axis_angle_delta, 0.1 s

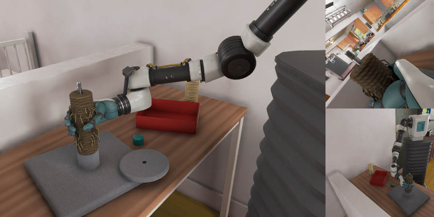R 601 -226 181, 38 92 -12, 92 -39 0, 31, tips 15 15 124, 21 67 126, 4 54 126, -13 61 122, -28 80 110. Base. Camera 455 419 536, -12 -89 -44, -99 12 1

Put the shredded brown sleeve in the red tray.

position: 0.0 0.0 0.0; rotation: -0.11 0.58 -0.81 0.1; gripper: 0.0; thumb: 0.3 4.1 -1.3; index: -0.1 -2.0 -0.7; middle: 0.1 -0.8 -0.6; ring: 0.1 -0.6 -0.2; little: 0.0 -0.1 0.0
base: 0.0 0.0 0.0
